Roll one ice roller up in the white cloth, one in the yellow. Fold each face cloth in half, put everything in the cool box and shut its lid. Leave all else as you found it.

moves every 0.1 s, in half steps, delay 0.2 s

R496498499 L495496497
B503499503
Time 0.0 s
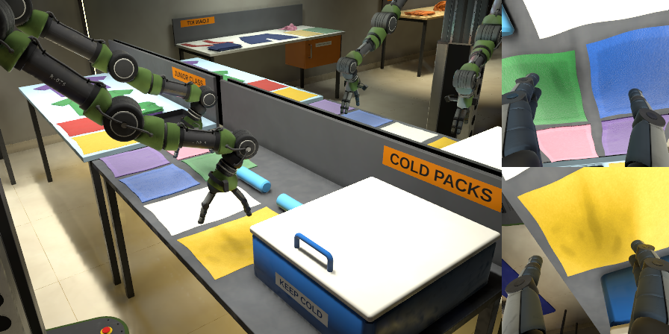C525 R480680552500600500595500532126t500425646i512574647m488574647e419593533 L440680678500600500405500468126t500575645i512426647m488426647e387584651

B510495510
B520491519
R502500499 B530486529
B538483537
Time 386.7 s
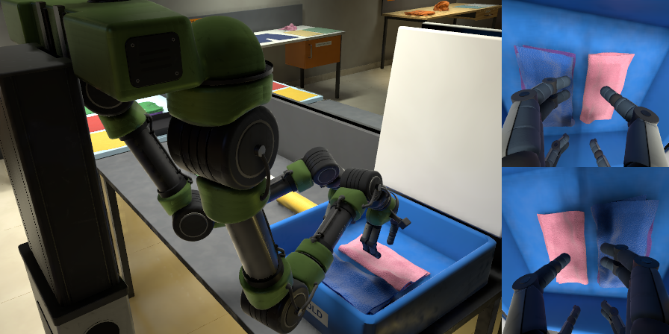C525 R586673499510599508420513441044t500469645i512530647m488530647e514648421 L567674526510599507580487559044t500531645i512470646m488470646e466645495

R503468552495500508500 L503470552493500507500
R502472553495500508500 L500472552494500506500
R500476552496500507500 L500476552496500507500
R501480550496500507500 L499480549496500507500
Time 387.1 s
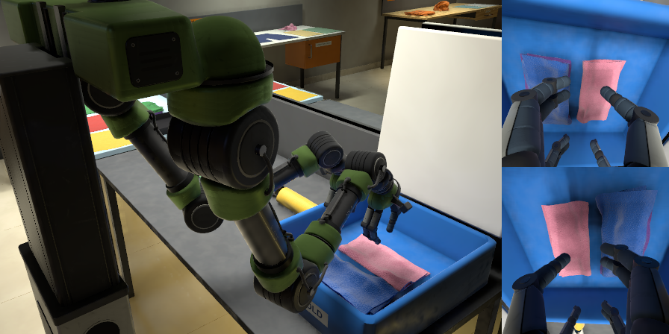C525 R587668506505600504420506441044t500469645i512530647m488530647e520644430 L568668533505600504580494559044t500531645i512470646m488470646e471642499

R499484547 L499484547
R499488542497500505500 L499486542497500505500
R500492531 L497492531
R499494516
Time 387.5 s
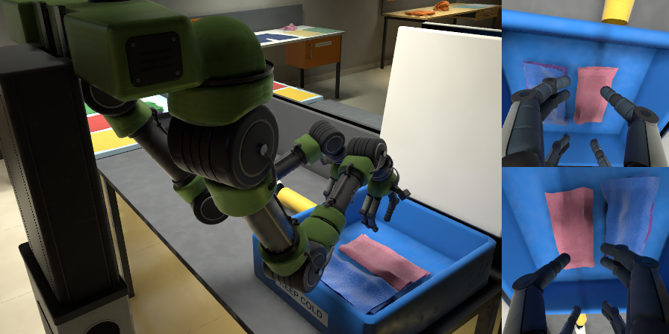C525 R588665515501600501419501441044t500469645i512530647m488530647e524639438 L568665541502600501581498559044t500531645i512470646m488470646e476639503

hold
hold
hold
hold
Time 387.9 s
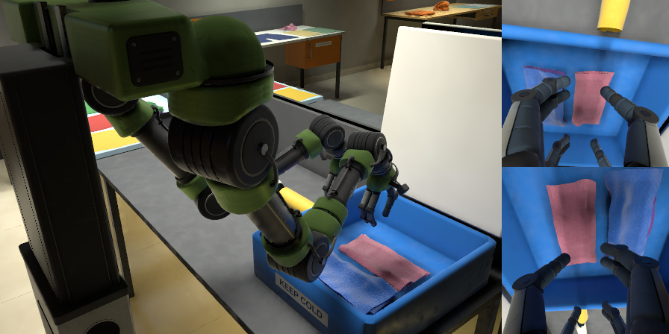C525 R588664519499600500419500441044t500469645i512530647m488530647e526637442 L568664546500600500581500559044t500531645i512470646m488470646e477637506

L498498499 B500501500
B500504500
B500509500
B500515500
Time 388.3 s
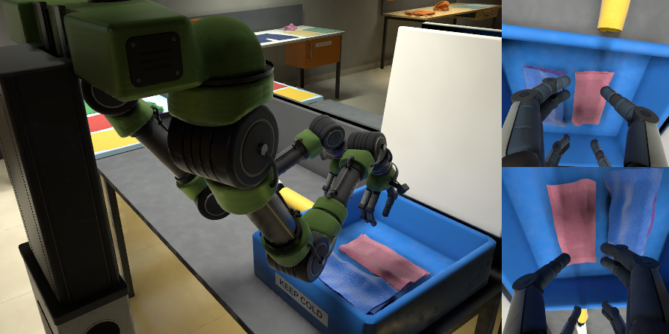C525 R588664519500600500419500441044t500469645i512530647m488530647e526637442 L568664546500600500581500559044t500531645i512470646m488470646e477637506

B500520500
B500526500
B500531500
B500536500
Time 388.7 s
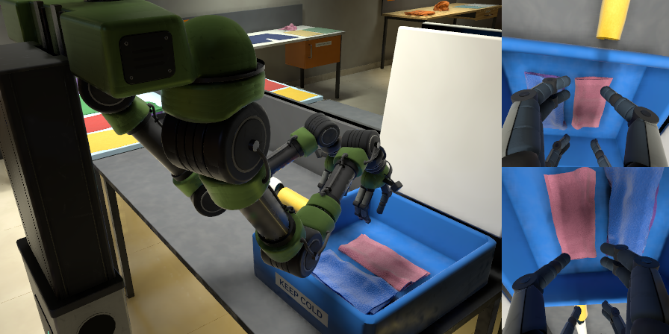C525 R584664524499600500419500441044t500469645i512530647m488530647e523637446 L564664551500600500581500559044t500531645i512470646m488470646e474637510

B500541500
B500546500
B500550500
B500554500
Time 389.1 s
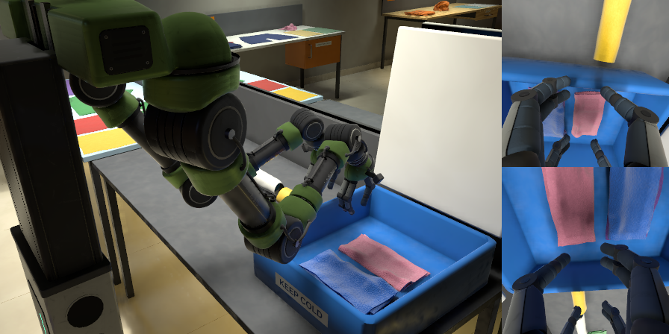C525 R575664536499600500419500441044t500469645i512530647m488530647e514637457 L554664563500600500581500559044t500531645i512470646m488470646e465637521

B500558499
B500562499
B500565500
B500568500
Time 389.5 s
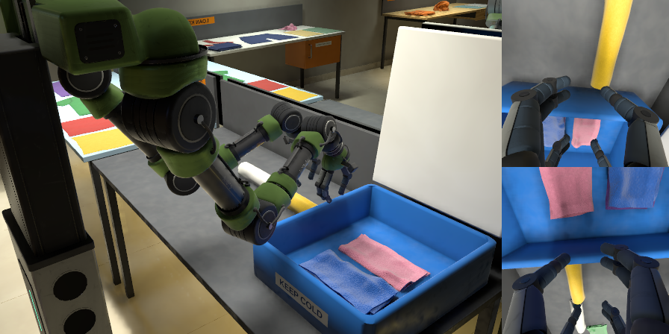C525 R561664554499600500419500441044t500469645i512530647m488530647e501637475 L541664581500600500581500559044t500531645i512470646m488470646e452637539

B500570500
B500573500
B500574500
B500576500
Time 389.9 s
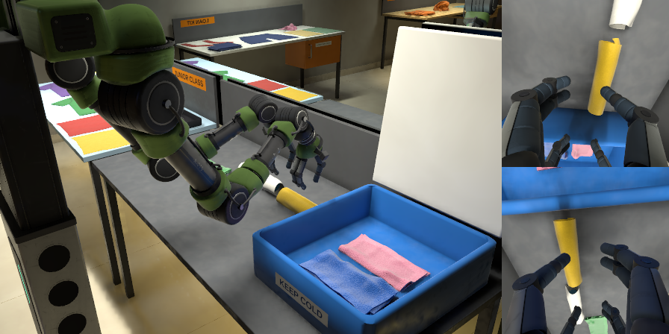C525 R544664577500600500419500441044t500469645i512530647m488530647e484637497 L524664604500600500581500559044t500531645i512470646m488470646e435637561

B500576500
B500577500
B501577499
B501577499
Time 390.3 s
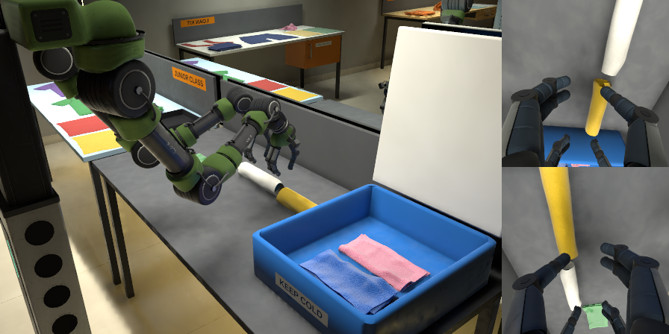C525 R525664602500600500419500441044t500469645i512530647m488530647e466637522 L505664629500600500581500559044t500531645i512470646m488470646e417637586

B500576500
B499575500
B500573500
B500571500
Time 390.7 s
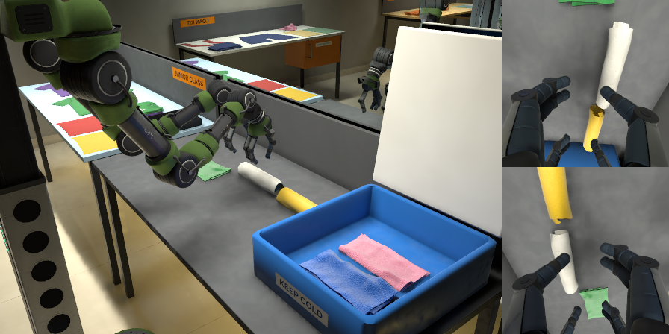C525 R506664627500600500419500441044t500469645i512530647m488530647e447637547 L486664654500600500581500559044t500531645i512470646m488470646e398637611

B500569500
B500566500
B501563500
B500560500
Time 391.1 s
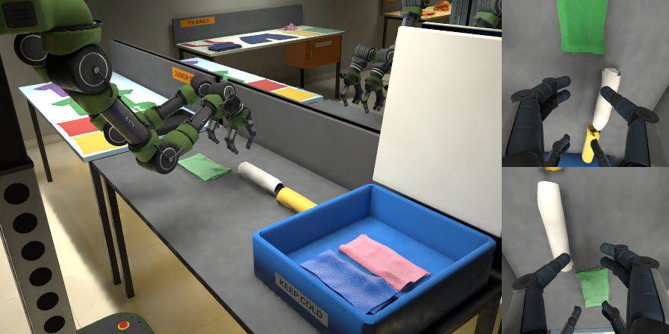C525 R489664650500600500419500441044t500469645i512530647m488530647e429637571 L469664677500600500581500559044t500531645i512470646m488470646e380637635

B500556499
B500552500
B500548500
B500543500
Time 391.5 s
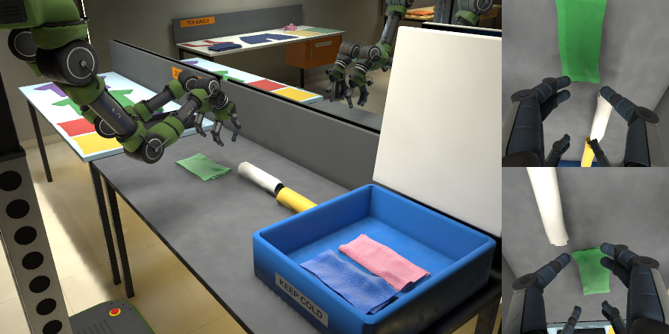C525 R474664670500600500419500441044t500469645i512530647m488530647e414637591 L454664697500600500581500559044t500531645i512470646m488470646e365637655

B500538500
B500533500
B500528500
B500523500
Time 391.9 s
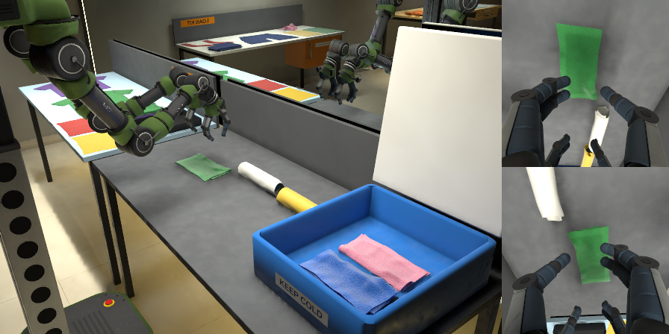C525 R464664684500600500419500441044t500469645i512530647m488530647e403637605 L444664711500600500581500559044t500531645i512470646m488470646e355637670

B500517500
L500498496 B500512500
hold
hold
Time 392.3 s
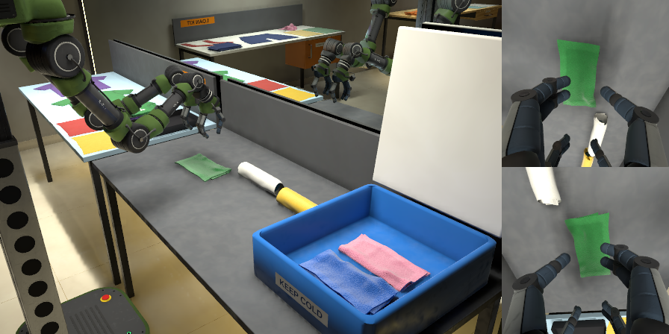C525 R459664691500600500419500441044t500469645i512530647m488530647e397637613 L439664718500600500581500559044t500531645i512470646m488470646e349637678

hold
hold
hold
hold
